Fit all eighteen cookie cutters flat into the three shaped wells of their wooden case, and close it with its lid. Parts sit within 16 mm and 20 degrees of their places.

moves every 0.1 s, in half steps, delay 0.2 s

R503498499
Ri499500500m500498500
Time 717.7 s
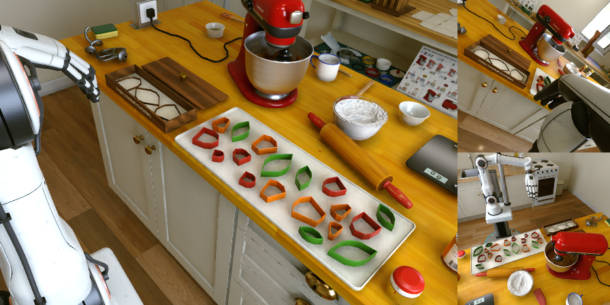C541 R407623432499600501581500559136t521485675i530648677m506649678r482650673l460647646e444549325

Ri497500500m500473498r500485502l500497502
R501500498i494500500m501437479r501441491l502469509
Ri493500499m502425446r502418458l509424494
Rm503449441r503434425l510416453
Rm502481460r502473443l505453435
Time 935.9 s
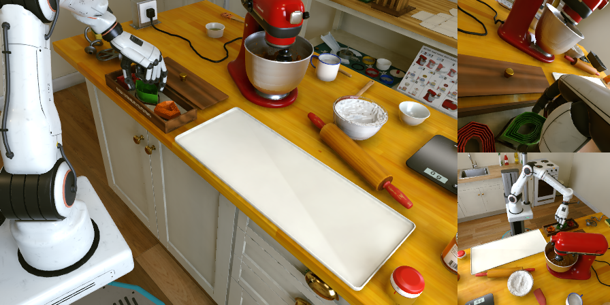C541 R441669522499600499600501500044t521521676i521611678m509563591r485560581l469559574e414562424

R501504498
hold
hold
hold
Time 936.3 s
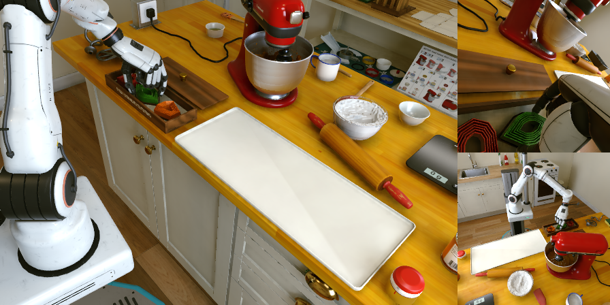C541 R441672522499600499600501500044t521521677i521611678m509563591r485560581l469559574e414563425

hold
hold
R501498496
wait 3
R501500498t500504500i500497500
Rt500501500i500499500
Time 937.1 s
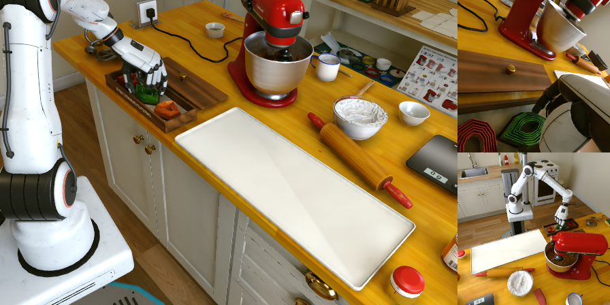C541 R441672522499600499600501500044t521521677i521611678m509563591r485560581l469559574e414562425

Rt500499500i500501500
R500496496t500499500i500502500
R500484496t500498500i500502500
R501470498t500497500i500503500
R505460504t500495500i500504500m500499505r500499503l500498503
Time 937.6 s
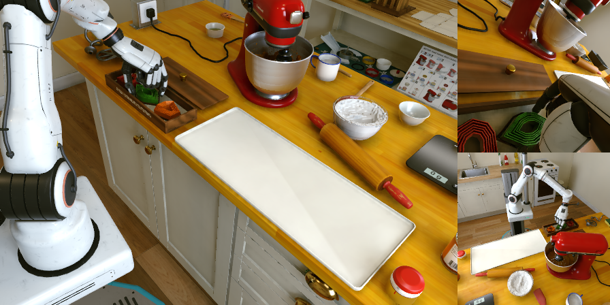C541 R441672522499600499600501500047t520520677i521613678m509563591r485560581l469559574e414562425

R512456509500502500500t501497500m500499508l500498505
R526464526m500499510r500498508l500500505
R546478546500502500500m500500508l500500504
R565494564500502500500r500499506
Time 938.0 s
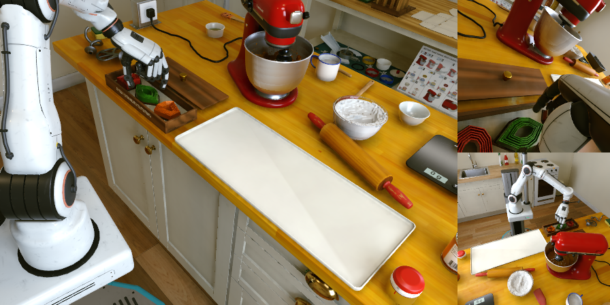C541 R443664523499600499600501500052t521515677i521617678m509562596r486559584l469557577e414561423

R577502576501502498500m500500503l501500502
R579506579503502499500r500500503l501500502
R574508573503502497500
R555506552503502497500l500499501
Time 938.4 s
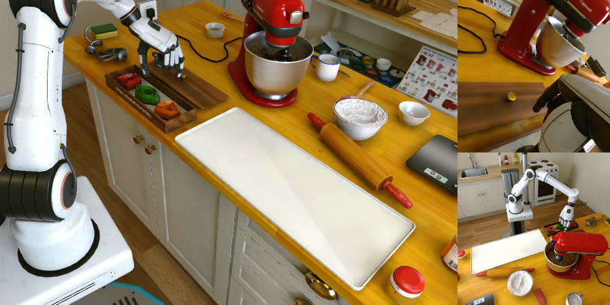C541 R455662536499600499600501498052t521515677i521617678m509562605r486557592l469557581e419569434

R534506533l500499501
R515502517l501499501
R505500504l501499501
Rl501499501
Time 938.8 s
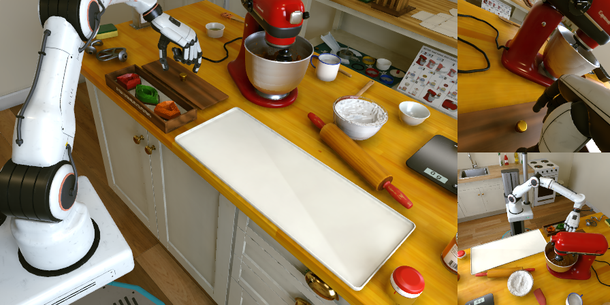C541 R468663549499600498600501496052t521515677i521617678m509561605r486557593l469556583e424580446

hold
hold
Rt500499500i501502500m500500501
Rt500493501i503510502m499501516
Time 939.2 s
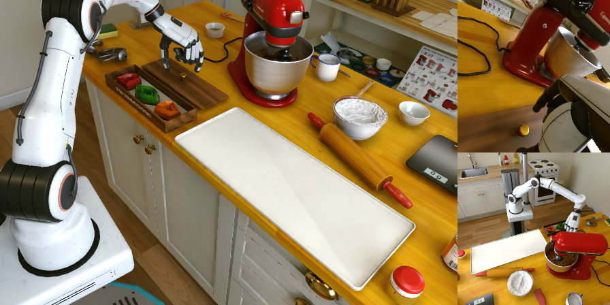C541 R468664550500600500600500496052t521515677i521617678m509561605r486557594l470555584e424581446

Rt500482501i507519502m498513545
Rt500475499i508525499m498554564
Rt500478497i508515498m501582549
Ri506510497m502557522
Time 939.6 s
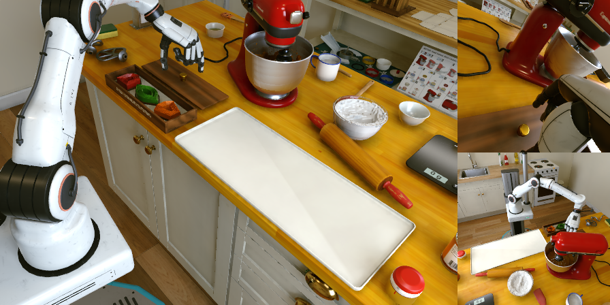C541 R468664550500600500600500496079t521501678i527634680m507568643r486557594l470555584e424581446

Rm502531502
Rm501513499
Ri500506498
Rt500505501i500498499m500491499
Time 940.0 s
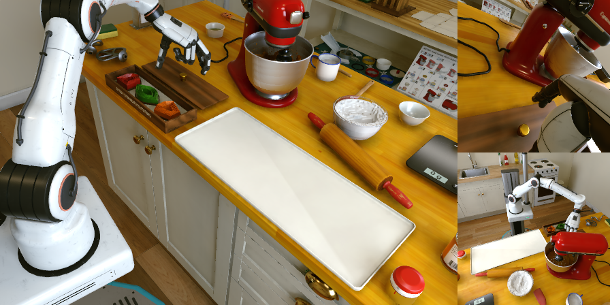C541 R468664550500600500600500496136t521484675i533643679m509643678r486557594l470555584e424581446

R499500497t500511501i500492499m500488500
R499502497t500515501i500490499m500488500
R499504497t500513500i500490499m500489500
R500504496t500512500i500488500m500488500
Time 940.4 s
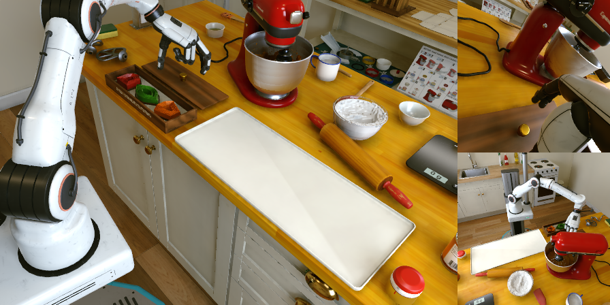C541 R468664550500600500600500496122t521493677i533637678m509637678r486557594l470555584e424581446

R500504496t500513500i500486500m500488500
R501502498t500513500i500486500m500488500
R501502498t500511500i500487500m500488500
R499502497t500510500i500488500m500488500
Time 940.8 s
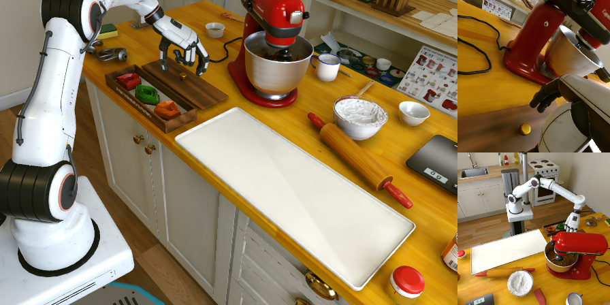C541 R468665550500600500600500497089t521511677i533621678m509622678r486557594l470555584e424581446

R500502496t500510500i500488500m500488500
R499502497t500509500i500489500m500488500
R499502497t500509500i500489500m500488500
R499502497t500510500i500490500m500489500
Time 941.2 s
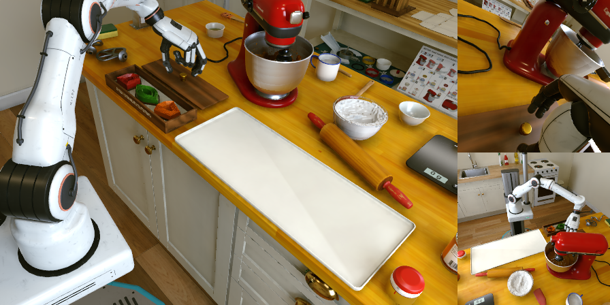C541 R468666550500600500600500496059t521524677i533604678m509606678r486557594l470555584e424581446

R499502497t500510500i500496500m500495500
R499502497t500505500i500501500m500500501
R500504496i500498500m500498500r500500499l500500499
R501504496t500501500i500499500r500500501l500500501
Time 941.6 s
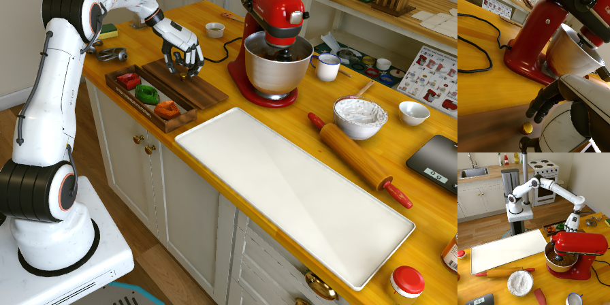C541 R468667550500600500600500496037t521536677i533594678m509594678r486557594l470555584e424581447

R501502498i500501500m500499499r500500501l500500501
R499502497t500506499i500499500m500498499r500501498l501500499
R500502496t500502500m500499500r500500499l501500500
R500502496t500502500i500499500
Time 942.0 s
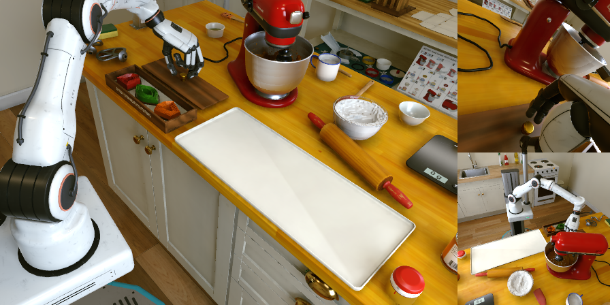C541 R468669550500600500600500496035t521537677i533595678m509593677r486557594l469555585e424582447

R499502497t500505499i500498500m500498500r500500497l500501498
R499504497t500501500i501500500m500500501r500500501l500500501
Rt500503500i500498500m500499500r500500499l500500499
R499502497t500498501i500500501m500501500r500500502l500500501
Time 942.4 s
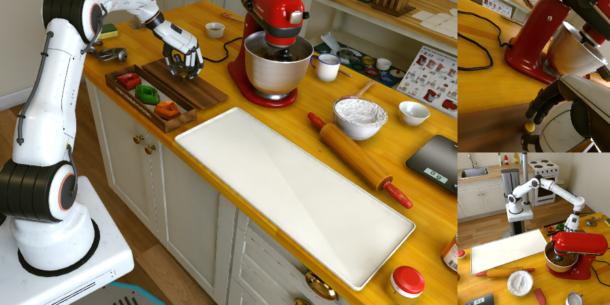C541 R468670550500600500600500496027t522543676i533592678m509591677r486557592l470556583e424582447

R499502497m500501500
R501504498i500501500
R501502496l501500501
R500500496
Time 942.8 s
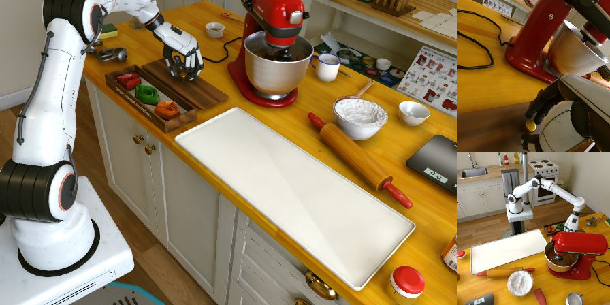C541 R468671550500600500600500496029t521541677i534592679m509592678r486557594l469556584e424582447

R499498497
hold
hold
hold
Rt500506500i500495500m500495500
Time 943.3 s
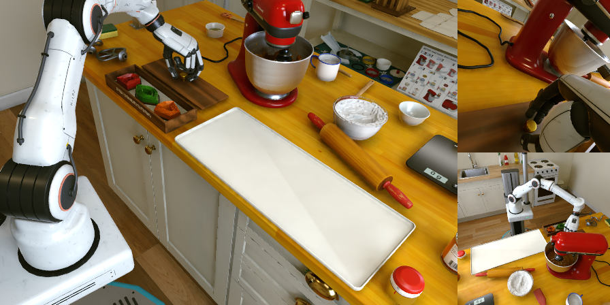C541 R468671550500600500600500496029t521541677i534592678m509592678r486557594l470556585e424582447

hold
Rt500506500i500494500m500495500
Rt500501500i500494500m500495500
Ri500497500m500495500
Rt500503499m500499499
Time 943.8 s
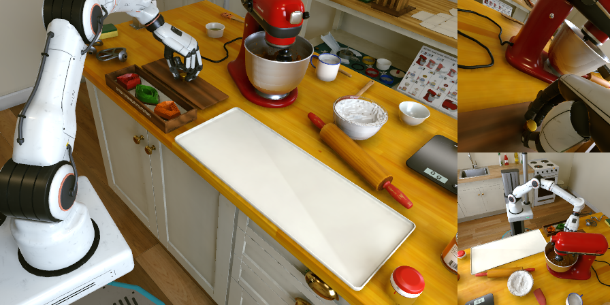C541 R468671550500600500600500496019t521546677i534587678m509586678r486557594l470556585e424582447

Rt501517495i499493497m500495497r500500498l500500498
Rt503529490i498487495m499489494r500500496l500500496
Rt503533488i497484494m499486494r500500496l501500496
Rm499486494r500500496l501501496
R501494496r500500496l501501496
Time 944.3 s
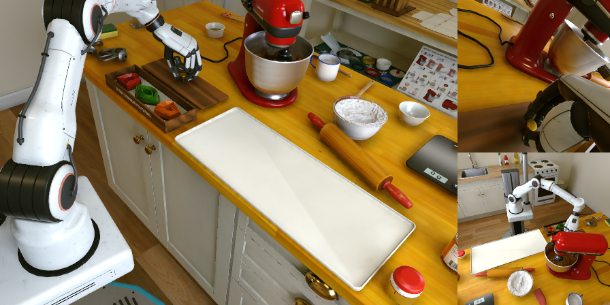C541 R468672550500600500600500496014t522548676i534585678m509584677r486557591l470556582e424582447

R501490496i497484494r500501496
R499478497t504533487i497483494m499486493r500501496l500501497
R498462499t504536485i496481493m499484492r500501496l500501497
R499450497m500485493r500501496l500501497
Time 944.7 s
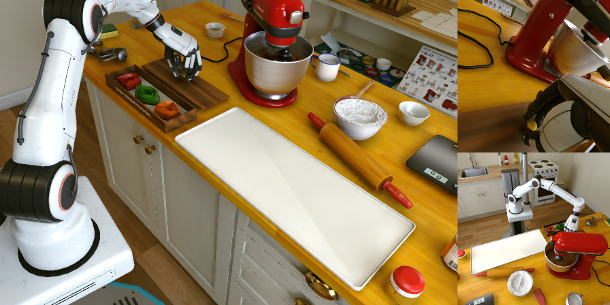C541 R468671550500600500600500496014t521549676i534585678m508584677r486557586l470557577e424582447

R498446495t504534486r499501497l500501497
R492450488r499502498
R483462478
R471478465r500502498l500501499
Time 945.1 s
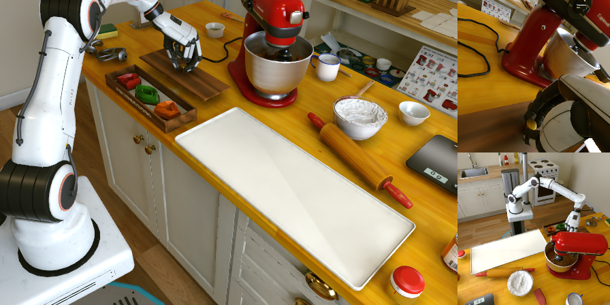C541 R468661550500600500600500496013t521550676i534585678m509583677r486558581l469559573e424580445

R459488451
R450494441
R449494439
R449494439500500500500
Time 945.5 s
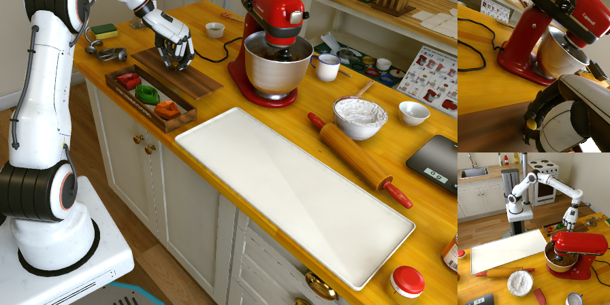C541 R461658542500600500600500497013t521550676i534585678m509583677r486560579l469560572e421573438

R449496439
R451498440
R456500444
R464502456
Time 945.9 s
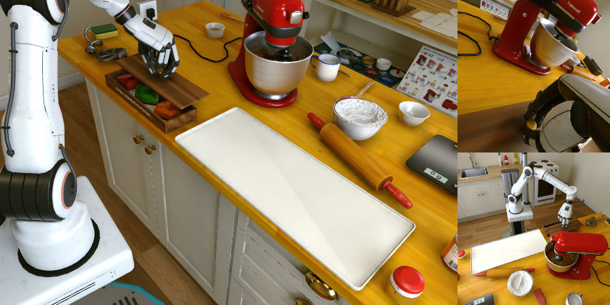C541 R450658528501600502600500497013t521550676i534585678m509583677r486560579l469560572e417564427

R476502469
R487500484498500499500
R495498491
Ri496479492r499501500
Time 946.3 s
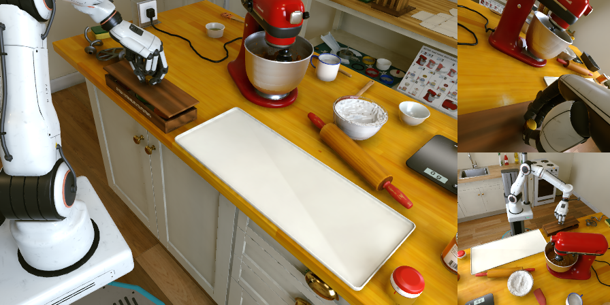C541 R443659520501600501600499497013t521550676i534585678m509583677r486560579l469560572e414559419

hold
hold
R501496498498502499500
R499496497498504499500
